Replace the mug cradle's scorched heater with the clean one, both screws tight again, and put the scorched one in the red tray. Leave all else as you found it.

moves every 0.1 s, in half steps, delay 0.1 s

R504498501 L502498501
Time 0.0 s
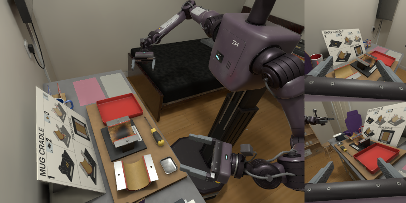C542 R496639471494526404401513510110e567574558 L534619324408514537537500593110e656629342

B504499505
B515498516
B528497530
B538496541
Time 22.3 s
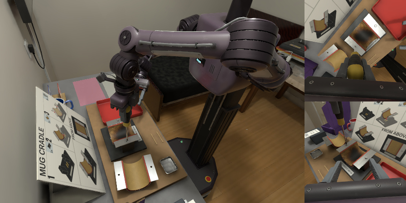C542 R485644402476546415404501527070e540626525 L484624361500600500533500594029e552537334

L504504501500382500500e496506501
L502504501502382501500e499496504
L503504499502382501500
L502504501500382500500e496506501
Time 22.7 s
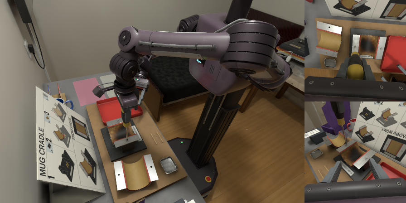C542 R485643402476546415404501527070e540626525 L484624361500600500447500585029e553536334

L503504499503380499500e497502501
L503504499502382501500e498504499
L504504499502382501500e497502501
L504504501500382500500e496506499
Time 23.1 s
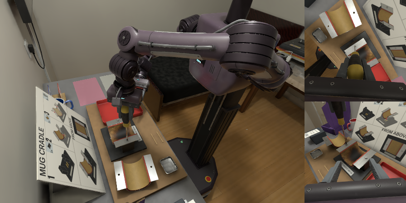C542 R485644402476546415404501527070e540627525 L484624360500600500401500512029e552537333

L504504501500382500500e496506499
L503504499502382501500e499500502
L503504499502382501500e499506497
L504504499502382501500e499506497
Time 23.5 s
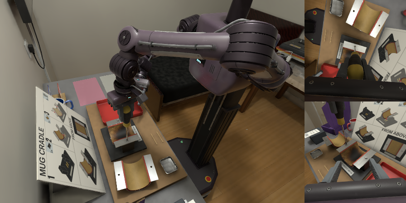C542 R485644402476546415404501527070e540627525 L484624360500600500428500430029e553536334

L504504499502382501500e500500500
L504502501502384501500e499504497
L504496501500422500500
L502490501502472501500
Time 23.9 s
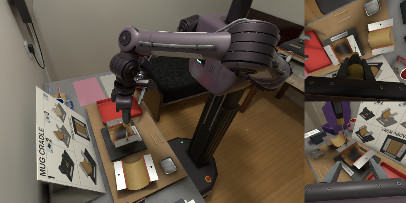C542 R485643402476546415404501527070e540627525 L485624360500600500508500400029e553537333

L503488499502532501500
L504492499502586501500e503480514
L504496499499610502500e502480518
L502498501499614502500
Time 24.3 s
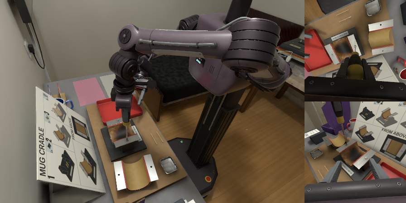C542 R485644402476546415404501527070e540626525 L484622360501600501489501401029e554535334

L500500500500614500500
L500498500500616500500
L503498499500616500500e504474525
L504498499499616502500e502482518
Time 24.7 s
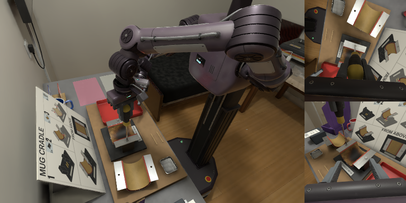C542 R485644402476546415404501527070e540627525 L484622360501600500416501446029e554530338

L504498501501614503500e499498504
L504498499502614501500e497502503
L503498499500616500500e496502505
L504498501499616502500e497502503
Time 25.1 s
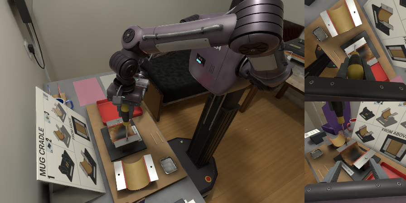C542 R485644402476546415404501527070e540626525 L484622361500600501405500532029e555528340

L504498501500616500500e497502501
L504498499500616500500e497500503
L504498499502614501500e498498506
L504498499502614501500e499500502
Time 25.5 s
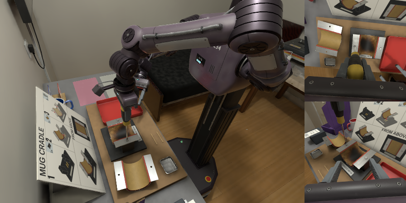C542 R485644402476546415404501527070e540626525 L484622361500600500466500594029e555527340

L504498499499616502500e497502501
L505498498499616502500e497502501
L505498498500616500500e499500504
L505500498500616500500e497500503
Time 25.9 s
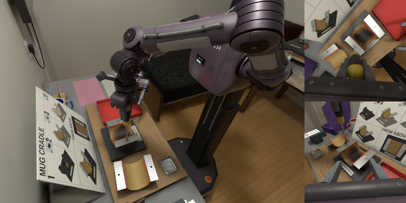C542 R485644402476546415404501527070e540627525 L485622361500600500551500586029e556527340

L504506499500616500500e492512493
L505512498500608500500e490522488
L503510499500536500500e488526485
L502504501500442500500
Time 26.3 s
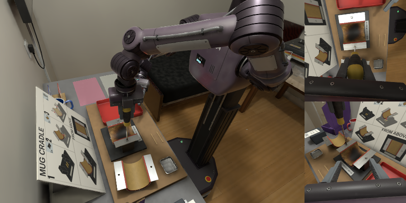C542 R485644402476546415404501527070e540627525 L485623361500600500599500517029e555529339

L502504501502394501500
L503504499502384501500e492526482
L503504499502382501500
L502504501502382501500
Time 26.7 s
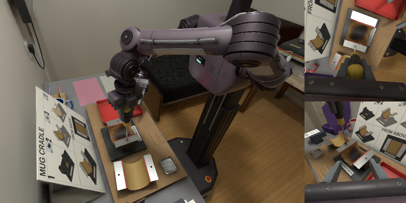C542 R485644402476546415404501527070e540626525 L485624361500600500571500571029e553534335

L502504501502382501500e493514495
L502504501502382501500e496506501
L502504501500382500500e497504501
L502504501501382498500e496506501
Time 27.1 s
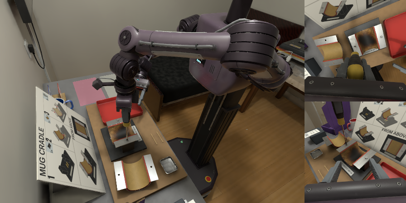C542 R485644402476546415404501527070e540626525 L484623361500600500489500599029e553537333

L503504499502382501500e497502503
L503502499502382501500e498506499
L502504501502382501500e496506499
L502504501502382501500e497500503
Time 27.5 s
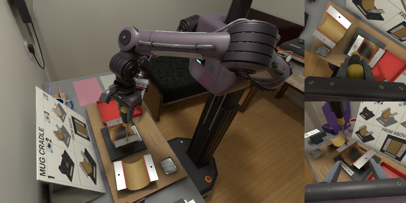C542 R485644402476546415404501527070e540627525 L484623360500600500416500554029e553537333

L504504501502382501500e496506499
L502504501502382501500e496506499
L503504499502382501500e497502501
L503504499502382501500e499506497
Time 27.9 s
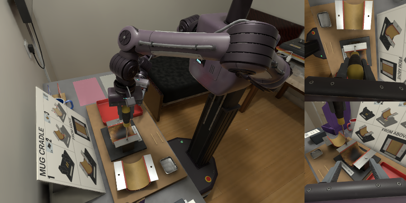C542 R485644402476546415404501527070e540627525 L484623360500600500405500468029e552537334

L504504501502382501500e498504499
L504504501502382501500e498502499
L504504501502382501500e497504497
L504502501502386501500
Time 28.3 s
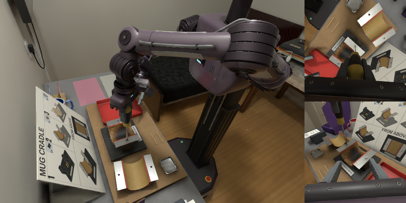C542 R485643402476546415404501527070e540627525 L485623360500600500465500406029e553536334

L502496501502422501500e498510495
L503490499502468501500
L502488501
L504492501
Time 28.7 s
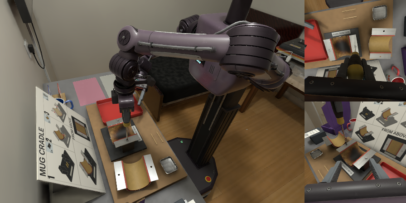C542 R485644402476546415404501527070e540627525 L484623360501600500521500402029e553537333

hold
hold
hold
hold
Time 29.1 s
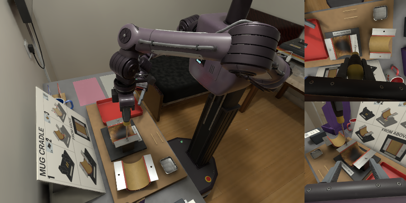C542 R485644402476546415404501527070e540626525 L485622360500600500522500402029e553537333

hold
L505500498
hold
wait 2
L503498499500550500500e502486513
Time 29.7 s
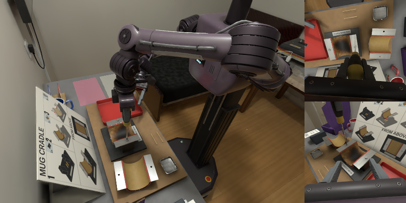C542 R485644402476546415404501527070e540626525 L485622360500600500522500402029e553537332

L503496499500600500500
L503496499499614502500
L502498501499616502500e504474523
L503498499500616500500
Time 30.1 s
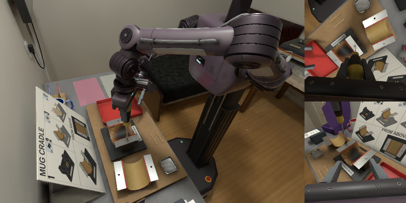C542 R485644402476546415404501527070e540627525 L485622360500600500463500407029e554533335

L503498499500614500500
L504498501500614500500
L502498501499616502500e499494508
L502498501499616502500e496504499
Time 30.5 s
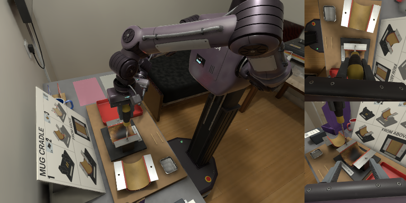C542 R485644402476546415404501527070e540627525 L484622360501600500405501470029e555528340

L504498499500614500500e497502503
L504498499500616500500e497502503
L504498501500616500500e496504501
L504498501500614500500e496502501
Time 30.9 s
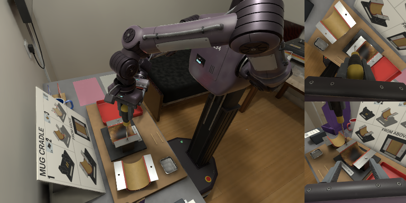C542 R485644402476546415404501527070e540627525 L484622360500600500417500556029e556528340

L504498499500616500500e498498506
L504500499502616501500e499500504
L504498499502616501500e499500502
L505498498500616500500e499498504
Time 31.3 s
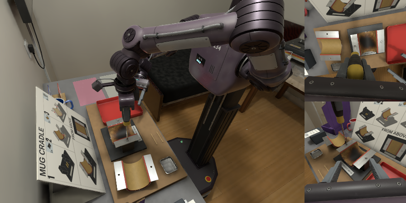C542 R485644402476546415404501527070e540627525 L485622361500600500491500600029e556527340

L505498498500616500500e498498506
L504498499500616500500e497502503
L504500499500614500500e496506499
L505506498500614500500e493514491
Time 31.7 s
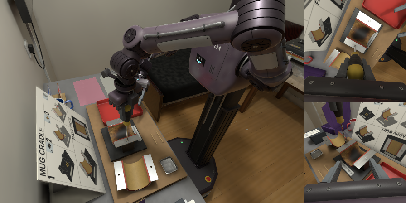C542 R485644402476546415404501527070e540627525 L485622361500600500572500569029e556526341

L503512497500600500500e490520486
L503508499500518500500e489526483
L503504499500428500500e487528483
L503504499500390500500
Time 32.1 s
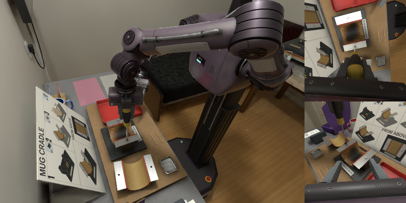C542 R485644402476546415404501527070e540626525 L485623360500600500598500520029e555530338

L503504499500384500500e490526486
L503504499500382500500
L503502499500382500500e491524488
L503502499500382500500e495512496
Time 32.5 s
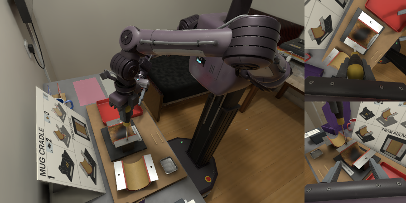C542 R485644402476546415404501527070e540627525 L485623361500600500549500587029e553535334

L503502499500380500500e496506501
L503502499500382500500e497504503
L503504499500382500500e498498506
L503504499500382500500e495504502
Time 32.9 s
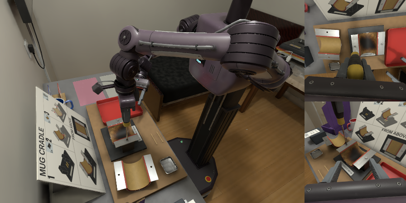C542 R485644402476546415404501527070e540627525 L484623360500600500463500593029e553537333

L503502499500382500500e496506501
L503502497500382500500e497500503
L503502497500382500500e496504501
L504502499500382500500e495504502
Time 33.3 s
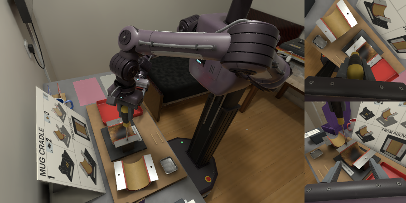C542 R485644402476546415404501527070e540626525 L484623360500600500405500530029e553536333

L504502499500382500500e497504503
L504502499500382500500e497504501
L505502498500382500500e497500503
L505502498500382500500e497502501
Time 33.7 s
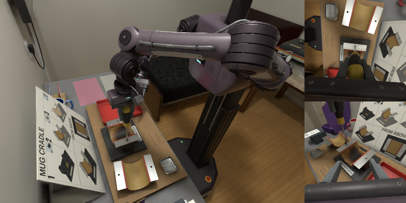C542 R485644402476546415404501527070e540627525 L484623360500600500417500444029e553537333

L505502498500382500500e497504501
L504502499500384500500e497500503
L504502499500392500500e497502501
L504496499500432500500
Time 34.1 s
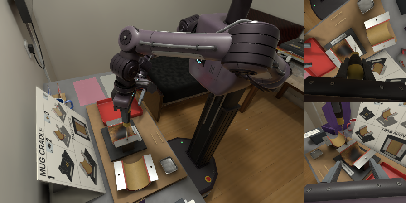C542 R485644402476546415404501527070e540627525 L485623360500600500491500400029e553536333

L503488497500484500500
L503488497500544500500
L502494501500592500500e502478518
L502498501500612500500
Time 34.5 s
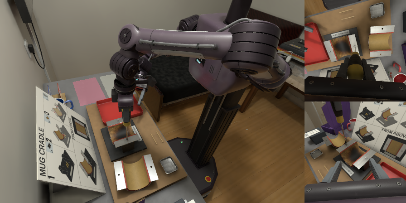C542 R485644402476546415404501527070e540627525 L485622360500600500505500400029e554536333

L502496501500616500500
L503498499500614500500
L503500499500614500500
L502498501502616501500
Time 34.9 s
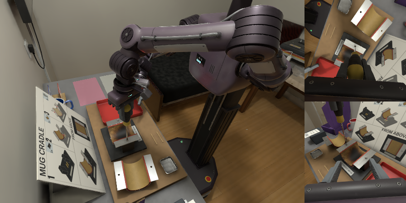C542 R485644402476546415404501527070e540626525 L484622360501600500426500432029e555530337

L504498501502616501500
L504498501499614502500e500498506
L504498501499614502500e496506499
L503498499500616500500e496504501
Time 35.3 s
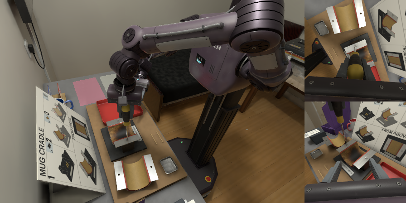C542 R485644402476546415404501527070e540627525 L484622360500600500401500515029e556527340

L503498499500616500500e497500503
L504498499500616500500e497502503
L504498499500614500500e499502502
L504498499502614501500e499498504
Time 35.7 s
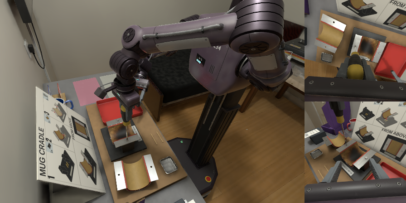C542 R485644402476546415404501527070e540627525 L484622360500600500449500586029e555527340

L504498499502616501500e499496504
L504498499500616500500e497500503
L506500500500616500500e497504501
L504498499500616500500e499500504
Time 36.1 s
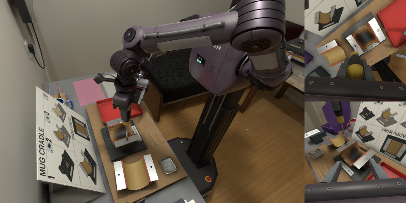C542 R485644402476546415404501527070e540626525 L485622360500600500535500594029e556527340

L503498497500616500500e497502501
L505506498500614500500e493514491
L505514498502606501500e491516490
L503510497502566501500e494508500
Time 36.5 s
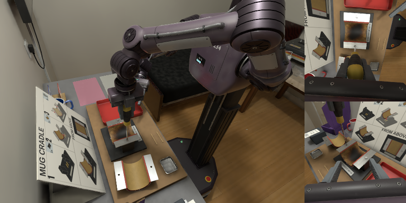C542 R485644402476546415404501527070e540626525 L485622360500600500595500532029e556528339

L504504499500522500500e494504504
L504504499498504499500
hold
hold
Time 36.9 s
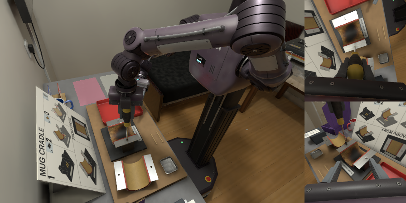C542 R485644402476546415404501527070e540627525 L485623360500600500600500502029e556528339

L503502499500450500500
L504502499500400500500
L503502499500384500500
L503502499501382498500
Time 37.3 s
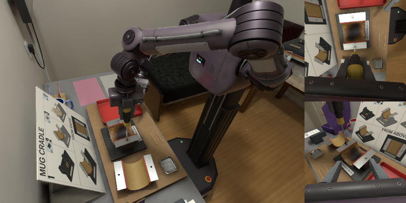C542 R485644402476546415404501527070e540627525 L485623361500600500593500537029e555530337

L503502499500380500500
L504502499500382500500
L503502499500382500500e493514495
L503502499500382500500e496500505
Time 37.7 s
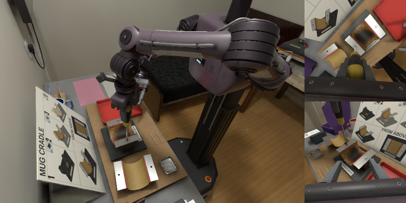C542 R485644402476546415404501527070e540627525 L485623361500600500529500596029e553537333

L503502499500380500500e497502503
L503502499500382500500e497502503
L503502499500382500500e496500505
L503502499500382500500e495504502
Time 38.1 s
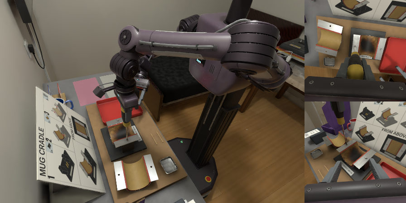C542 R485644402476546415404501527070e540627525 L484623360500600500444500583029e553536333

L503502499500382500500e497502503
L503502497500382500500e497502503
L503502497500382500500e497504501
L503502497500382500500e497502501
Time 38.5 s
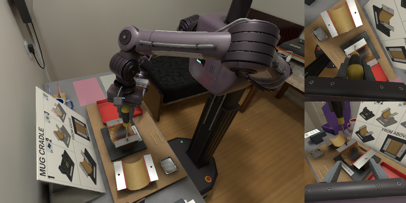C542 R485644402476546415404501527070e540627525 L484623360500600500400500508029e553536333

L504502499500380500500e496506501
L504502499500382500500e496504501
L505502498500382500500e497500503
L505502498500382500500e497502501
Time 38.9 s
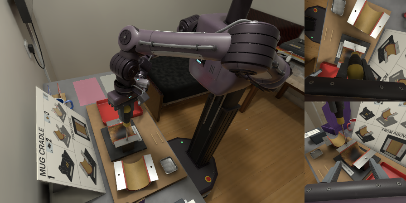C542 R485644402476546415404501527070e540627525 L485623360500600500431500427029e553537333

L505502498500382500500e497502501
L504502499500390500500e496506501
L504496499500432500500
L503488499500484500500
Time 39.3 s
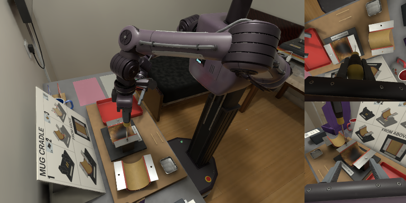C542 R485644402476546415404501527070e540626525 L485623360500600500511500401029e553537333

L503488499500544500500
L503494499500592500500e504478518
L504498499500612500500
L502496501500614500500
